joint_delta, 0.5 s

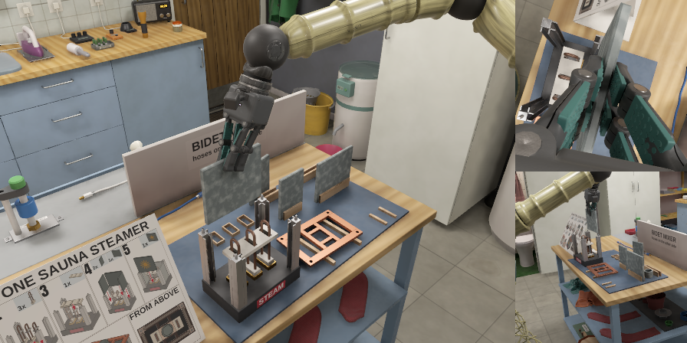R joints 119 23 70 95 124 57 -20, 749 125 325, 6 42 -91, 99 -13 1, 9. Torso joints 520. Camera 221 668 788, 54 -64 -54, -77 -64 -2

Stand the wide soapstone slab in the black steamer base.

R488498492503490490502491
